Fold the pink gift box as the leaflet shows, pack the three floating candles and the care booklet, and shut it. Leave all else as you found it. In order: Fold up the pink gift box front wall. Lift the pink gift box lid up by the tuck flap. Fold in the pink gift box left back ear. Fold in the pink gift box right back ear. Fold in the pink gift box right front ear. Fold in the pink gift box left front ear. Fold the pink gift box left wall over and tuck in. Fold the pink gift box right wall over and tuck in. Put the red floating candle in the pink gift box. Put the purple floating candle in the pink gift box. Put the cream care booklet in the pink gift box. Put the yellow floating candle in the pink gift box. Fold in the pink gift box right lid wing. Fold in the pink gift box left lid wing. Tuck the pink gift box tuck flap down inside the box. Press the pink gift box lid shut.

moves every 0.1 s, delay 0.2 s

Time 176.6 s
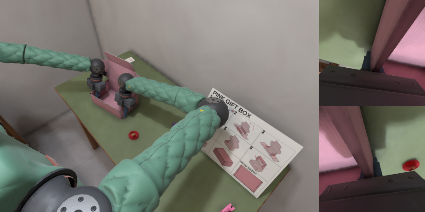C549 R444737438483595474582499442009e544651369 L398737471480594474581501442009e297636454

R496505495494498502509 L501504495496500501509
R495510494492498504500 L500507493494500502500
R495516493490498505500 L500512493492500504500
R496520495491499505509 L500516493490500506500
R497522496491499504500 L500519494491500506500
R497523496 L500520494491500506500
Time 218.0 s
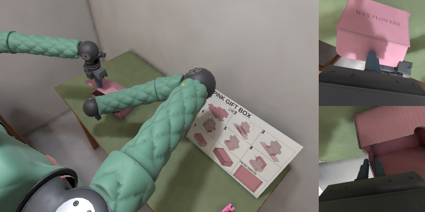C549 R447714445549556567420498560019e531629384 L419691450500600500581500442000e294625454

R492488486e487479509
R489480477499499501506e485463511
R497479472494497505500e507466497 Le503504501
R513483472488494510514e533470478
R530485474483491514500e558466459
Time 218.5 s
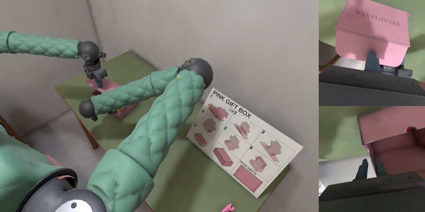C549 R445707436545561565419497558035e529617386 L419692450500600500581500442000e294626455

R540487479479487515515e566468446
R543488490477482513500e563470441
R542488503477478511514e552468444
R538488514478475507500
R534490520480474505513e516464473
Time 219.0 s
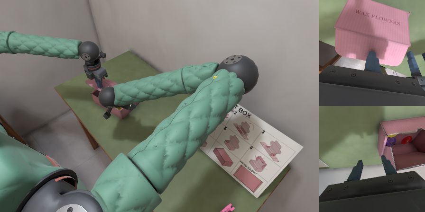C549 R462702430516586548407496538068e557599360 L420691450500600500581500442000e294625454

R529491525482474505500e500462488
R525493526484475505500e496477497
R517496527486475506509e499508504
R510499529487475507500e506543507
R505503532487474509509e501560516
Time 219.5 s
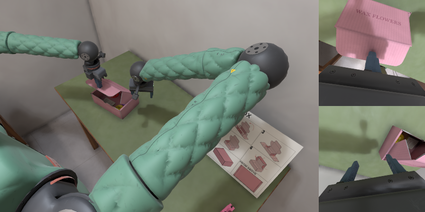C549 R476699443492597521400492496090e561586352 L419691450500600500581500442000e294625454

R500506535486472510500
R495505538486471510507
R490506539486470510500
R483507538488471510504 L498500498499500500500
R469509533491473508500 L497505495
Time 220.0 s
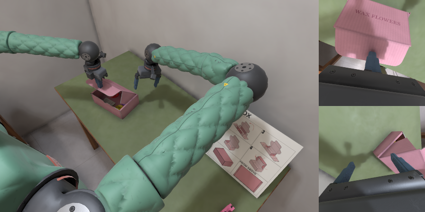C549 R476702462472595487416469455106e554610365 L419691450500600500581500442000e294625454

R455512528494476505500 L496512491499500501500
R444513521498481502500 L494518487498500502500
R442513514501486501500 L493520486497500502500
R450510510502489500500 L494517487498500502500
R465507506501492500500e458511522 L496512491499500501500
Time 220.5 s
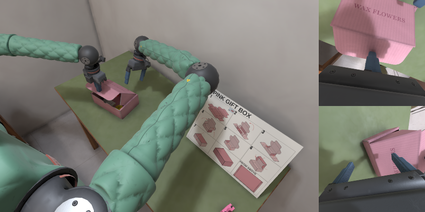C549 R453708477473590467442457431110e527624386 L417699447498600497581500442000e293628454

R481503503501496500500e472508514 L499506494
L500502497
hold
hold
hold
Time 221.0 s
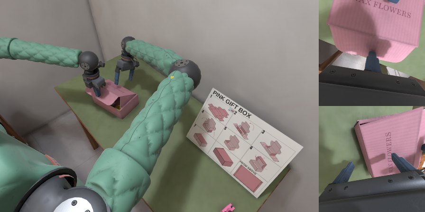C549 R444710479475591466447458426110e519625391 L415702445497600496581500442000e293630453

hold
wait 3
R490503494496500502500
R479507488493500505500 L500500498
R476510482492500506500 L497499493
R484507481493500505500 L491498487499500501500
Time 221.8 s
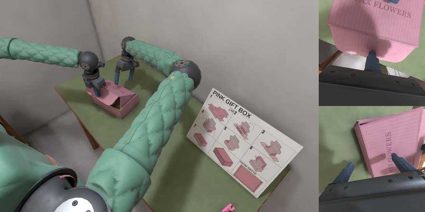C549 R441712478474589463448455428110e517628392 L415702445497600496581500442000e293630453

R490504484495500503500 L482495474495500504500
R495501490497500502500 L476495466491501507500e491497496
L485504478492501505500e499500499
R500499498499500501500 L498515496497500502500e506507502
R501499499499500501500 L508520509502500499500
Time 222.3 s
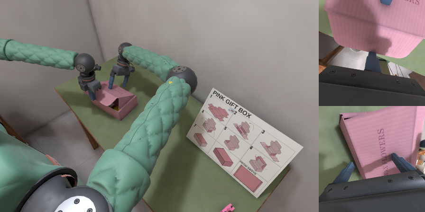C549 R434715472468583455451445433110e517633391 L408701435491599488581500441000e289629451

R501499500497500502500 L510519513505500497500
R501496500494500504500 L508513511506500496500
R499496499493500505500 L506510508506500495500
R499496498494500505500 L506508508507500495500
R500496499494500504500 L507507508507500495500
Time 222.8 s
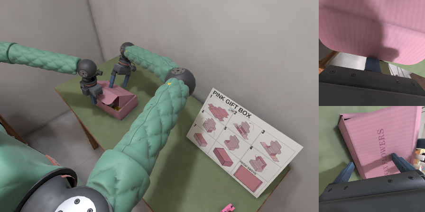C549 R435714472464578450454438437109e514637392 L410711439494600492581500441000e290633452

R502496500494500504500 L508504509
R502496500495500504500 L509502509
L510503512
L512505515
L513505517
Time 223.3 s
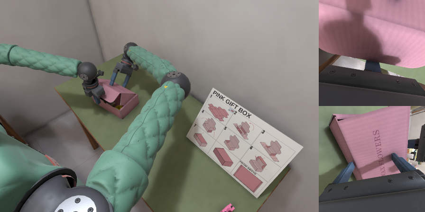C549 R436712473458570442459428444109e511640393 L414714443500600499581500441000e292635452

L512503516
R496505493504500497500 L509500511
R495507492508500494500 L505499505
R495507493514500490500 L502501501e506499503
R495509492518500487500 L501503500
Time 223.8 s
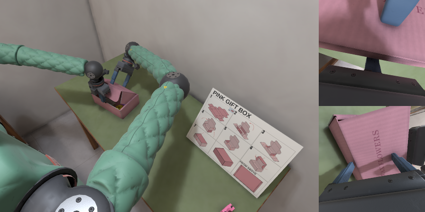C549 R436712473458570443458429443110e512639393 L419718450500600499581500441000e296636454

R496508493519500487500 L501502500
R497507494516500489500e503481501 L499499497502500499500
R498506496513499491500 L490492489506500496500
R499504497511499493500 L478485479509500494500
R499505497511500492500 L464478476508499494500
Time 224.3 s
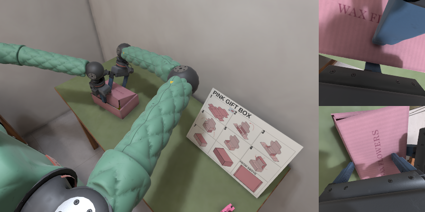C549 R434716471473589463447455428110e518628391 L418719450501600501581500441000e294636453

R499505496513500491500 L456473482505500496500
R499506497513500491500 L449473501501500499500
R500506497512500492500 L445476519499500502500
R500506498511500492500 L450481526497500503500
R500506498510500493500 L459485523497500502500
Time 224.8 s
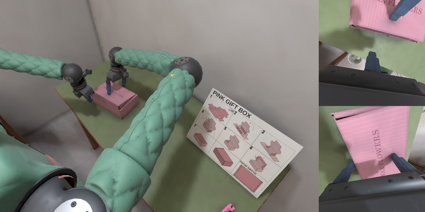C549 R433719470487597482443477421110e520620391 L397708445508599510581500441000e268628437

R500503499508500495500 L477490513
R501501499505500497500
L501498498500500501500
R501500498501500499500
hold
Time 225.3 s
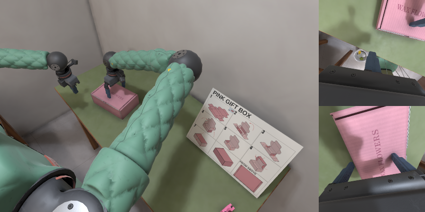C549 R433721470496600495441493420110e519615391 L383703453506600507581499441000e259625429

hold
hold
R504483500496500503500 L500498499500500500540
R508466500492500505500 L500498499500500500540
R517451493496499503500 L501498499500500500540
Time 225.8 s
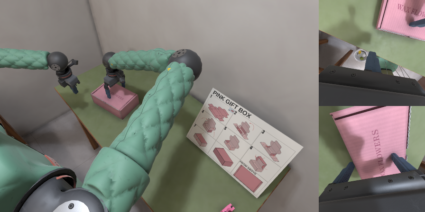C549 R433720470495600493441491420110e519615391 L383703453505600506581500441000e259625429

R523448481502497499500e523466485 L501498498500500500540
R531449469507493496500 L500498498501500500520e503497503
R532455463508487495500 Le504497503
R530465465507484496500 L500498498
R524476473505486497500
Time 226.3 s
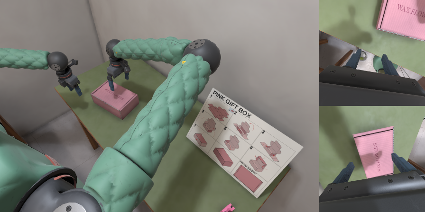C549 R445696460497600496449495414110e534597380 L383703453505600507581500441060e258624429

R513489485502492498500
R505495494500496499500
hold
hold
hold
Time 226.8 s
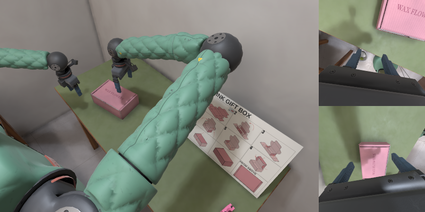C549 R451690453500600500462500408110e540591374 L383703453505600507581500441060e258624429

hold
R501498497 L501497497
R502498497
L501498498
hold
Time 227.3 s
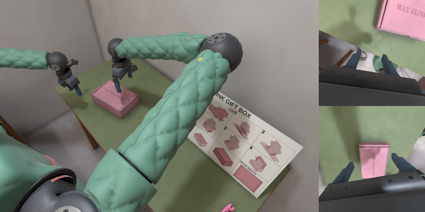C549 R452690452500600500462500408110e541590374 L384703452505600507581500441060e258624429

hold
R500499498
hold
hold
hold
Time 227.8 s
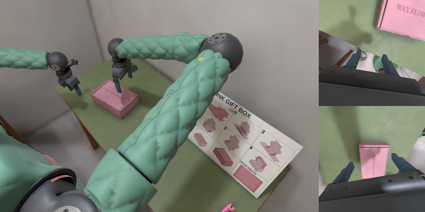C549 R452690452500600500462500408110e541590374 L384703452505600507581500441060e259624429

hold
hold
hold
hold
hold
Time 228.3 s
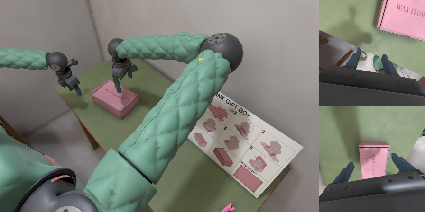C549 R452690452500600500462500408110e541590374 L384703452505600507581500441060e259624429

done
